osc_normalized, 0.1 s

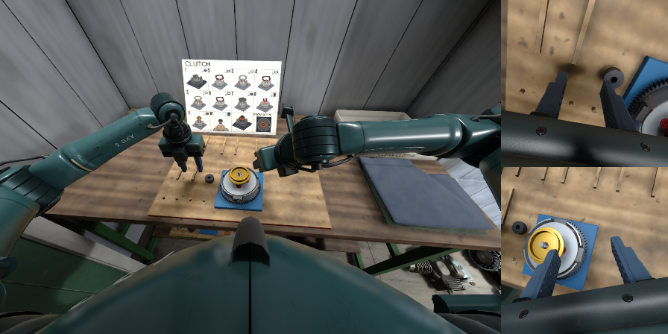R 417 -50 165, 55 22 -80, 35 -94 -1, 63. L 466 190 84, 1 -1 -100, 1 -100 1, 42. Base. Head 0 49. Camera 108 0 496, 66 0 -75, 0 -100 0

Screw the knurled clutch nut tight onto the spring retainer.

[-0.009, -0.138, 0.029, 0.000, 0.000, 0.000, -0.15, 0.000, -0.029, -0.010, 0.000, -0.001, 0.100, 0.24, 0.000, 0.000, 0.000, 0.000, 0.000]
